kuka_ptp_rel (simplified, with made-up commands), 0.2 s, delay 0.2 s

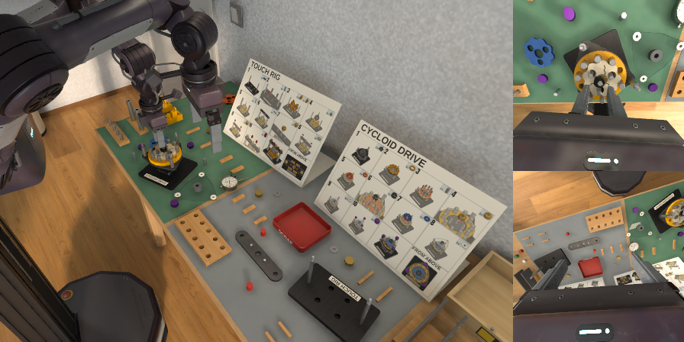R joints -31 146 46 95 -83 45 135, 485 -242 400, 0 0 -100, 0 100 0, 110. L joints 106 31 -117 110 -69 7 -9, 434 119 137, 0 0 -100, 7 -100 0, 29. Torso joints 782. Base. Camera 300 -854 869, 33 65 -68, 89 -45 0

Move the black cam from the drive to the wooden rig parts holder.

L: PTP_REL {A1 -1.24, A2 -0.11, A3 -0.54, A4 -0.41, A5 1.09, A6 -1.53, A7 -0.33}
